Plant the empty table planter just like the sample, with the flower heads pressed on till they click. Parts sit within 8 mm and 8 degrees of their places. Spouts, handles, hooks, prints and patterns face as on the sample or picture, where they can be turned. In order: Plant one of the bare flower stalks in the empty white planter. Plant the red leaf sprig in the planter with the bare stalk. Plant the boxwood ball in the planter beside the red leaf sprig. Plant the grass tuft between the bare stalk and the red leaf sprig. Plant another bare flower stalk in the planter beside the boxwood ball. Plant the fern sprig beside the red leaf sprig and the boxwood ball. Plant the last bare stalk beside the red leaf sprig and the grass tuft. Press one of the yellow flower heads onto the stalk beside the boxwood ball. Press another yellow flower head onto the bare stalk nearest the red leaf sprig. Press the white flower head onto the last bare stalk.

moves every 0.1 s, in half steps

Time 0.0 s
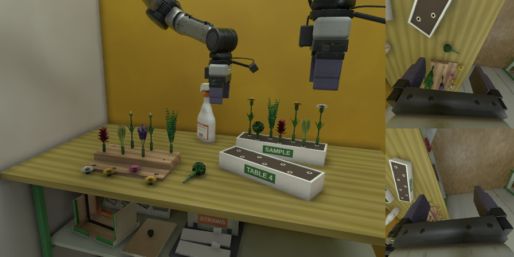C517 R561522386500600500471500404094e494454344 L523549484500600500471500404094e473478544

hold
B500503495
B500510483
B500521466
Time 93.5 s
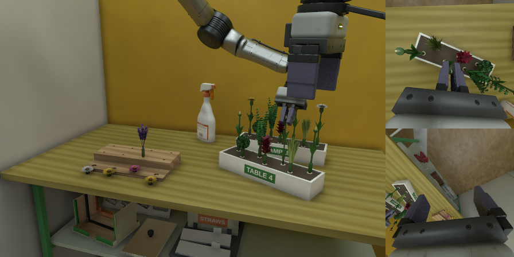C517 R548522365500600500437500422094e471455350 L576567481472586458415498553009e520495530

L502526496
L501526498501500503500
L502522496
L501518498
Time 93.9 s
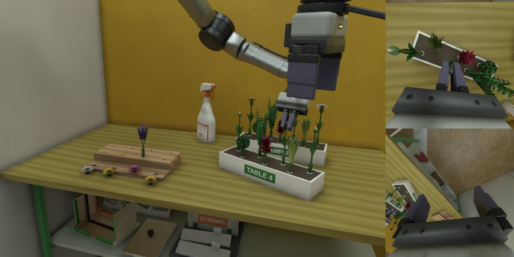C517 R548522365500600500437500422094e471454350 L577571481470586458415496553009e521496526

L498518499
hold
hold
hold
L491512500
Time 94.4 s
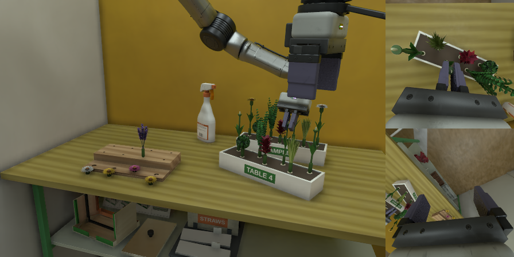C517 R548522365500600500437500422094e471455350 L578571481470585458415496553009e522496525

L491506500503500499521
hold
L496504500
hold
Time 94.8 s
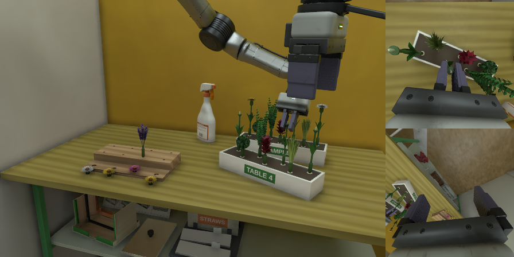C517 R548522365500600500437500422094e471455350 L577572481470586459415496553018e521496526

hold
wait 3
L500500500
hold
hold
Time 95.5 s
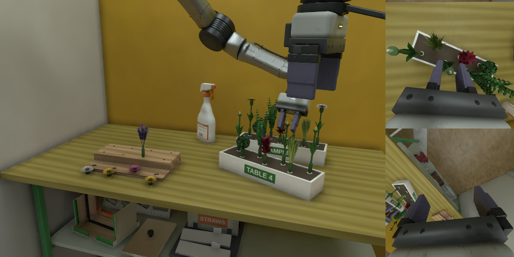C517 R548522365500600500437500422094e470454350 L577572481470586459415496553030e522496526

L500476500
L500452500
L496434503501500498500
L486432501502498496500
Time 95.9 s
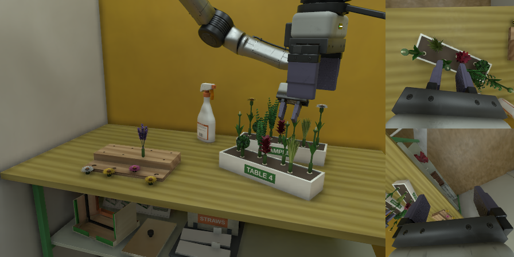C517 R548522365500600500437500422094e471454350 L576561481471587459415496553030e521493531

L453442502505498496500
L421460503506496497500
L396482503506496497500
L388496501507496495500
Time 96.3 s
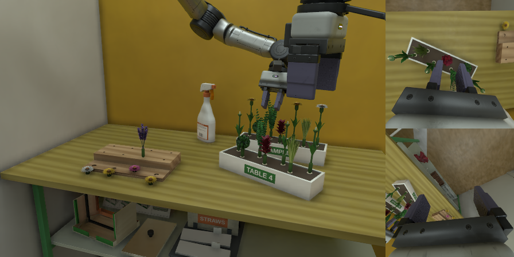C517 R548522365500600500437500422094e471455350 L559554481475589463414497550030e513487547

L386506500507496495500
L388510501509494496528
L388516501509494496500
L390518502507496495500
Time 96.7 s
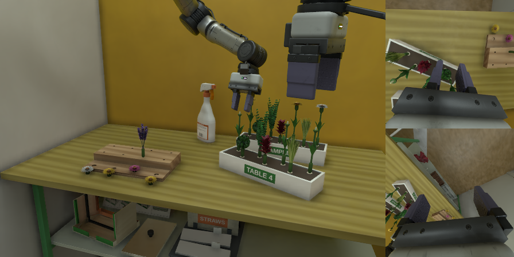C517 R548522365500600500437500422094e471454350 L536556481480593468412497547030e503482557

L390522502507496495500e441504525
L390524502509496496500e435512519
L390526502509496496500e431516515
L390526502509496496500e426518510
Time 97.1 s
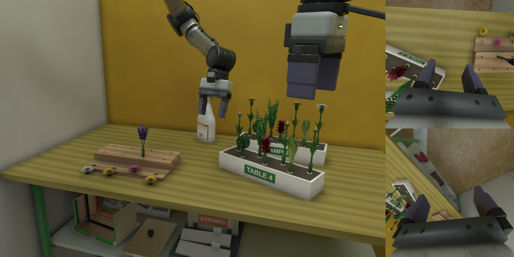C517 R548522365500600500437500422094e470455350 L513561482485595473410498544058e490484562

L392528503509494496500e419520506
L392532503509494496500e413522501
L393534501509496496500
L393534501509496496500
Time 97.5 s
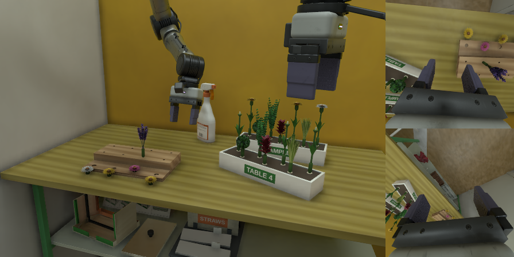C517 R548522365500600500437500422094e471454350 L491568482489597479409498540058e472488562

L394536502510496494500
L393538504510494494500
L394542502509494496500e396512478
L397542501509496496500
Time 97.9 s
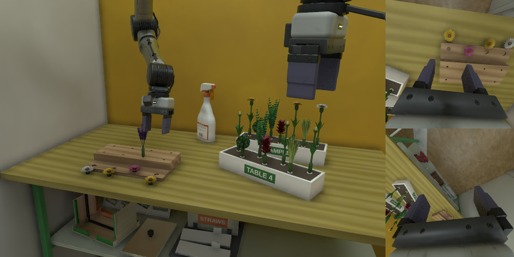C517 R548522365500600500437500422094e471455350 L469576483493599485407499536058e452491559

L399544502509496496500
L399544502509496496500
L399548502509494496500
L399552502509494496500
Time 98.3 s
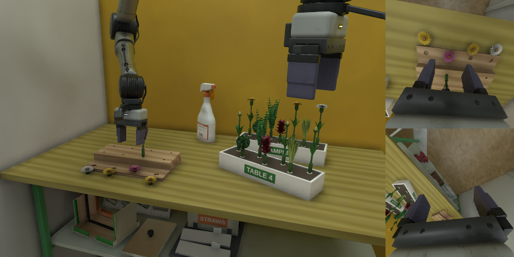C517 R548522365500600500437500422094e471455350 L447586483497600492406500533058e433492552

L403556502511496497500
L412560503511496497500
L431558501509496496500
L452556501506496497500
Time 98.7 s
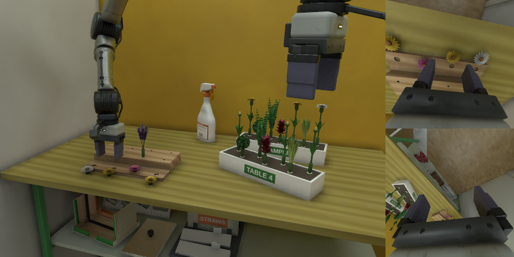C517 R548522365500600500437500422094e471455350 L430598484499600498405500530058e420493541

L477544501
L492530502503498499500
L499516502
hold
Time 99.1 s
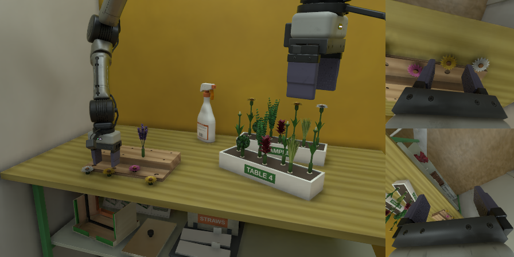C517 R548522365500600500437500422094e471455350 L428604484500600500404500529058e418496536

L500500500
hold
hold
hold
L500522500
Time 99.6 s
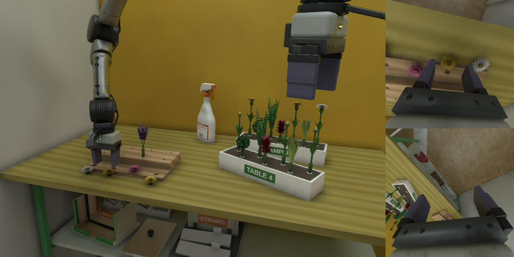C517 R548522365500600500437500422094e471455350 L428604484500600500404500529058e418496536

L497544501500500500497
L498550499
L498542499
L500524500
